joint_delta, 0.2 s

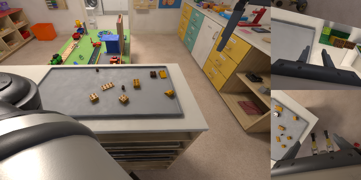R joints 125 10 -95 80 -56 98 -109, 404 8 317, 0 0 -100, 0 -100 0, 110. L joints 71 145 -86 98 -75 82 -7, 8 632 139, -1 0 -100, -65 76 0, 41. Torso joints 355. Base. Head 40 46. Camera 102 52 429, 53 45 -72, 64 -76 0

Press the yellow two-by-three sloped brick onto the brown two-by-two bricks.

R500500500499500500499500 L554490513524458544540500 B500500500 E499500
